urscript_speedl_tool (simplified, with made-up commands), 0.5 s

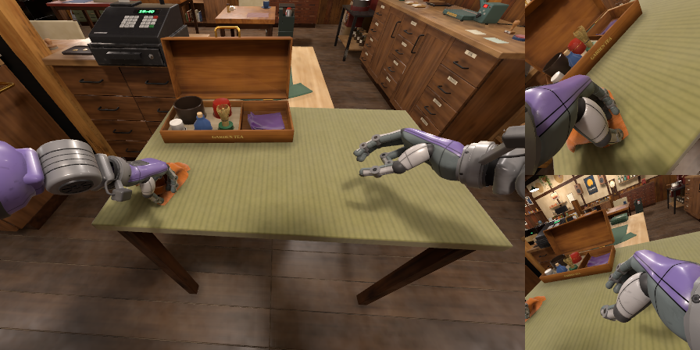R 199 275 280, -78 62 13, 16 0 99, 30, tips 15 24 125, 24 69 126, 6 70 125, -10 40 66. L -255 426 319, 0 100 1, -37 1 -93, 24, tips 15 -27 124, 24 -66 125, 6 -66 125, -10 -40 66. Base. Head 3 48. Camera 441, 0 74 67, 100 0 0

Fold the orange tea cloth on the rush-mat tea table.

right: speedl(in_tool([0.000, 0.000, 0.000, 0.00, 0.00, 0.00]), a=5)
right: rq_move(174)
right: set_thumb([0.000, 0.000, 0.000])
right: set_index([0.000, 0.000, 0.000])
right: set_middle([0.000, 0.000, 0.000])
right: set_ring([0.000, 0.000, 0.000])
left: speedl(in_tool([0.000, 0.000, 0.000, 0.00, 0.00, 0.00]), a=5)
left: rq_move(228)
left: set_thumb([-0.001, -0.014, 0.002])
left: set_index([0.000, 0.015, 0.001])
left: set_middle([0.000, 0.017, -0.001])
left: set_ring([0.000, 0.000, 0.000])
set_base([0.000, 0.000, 0.000])
set_head([0.00, 0.00])
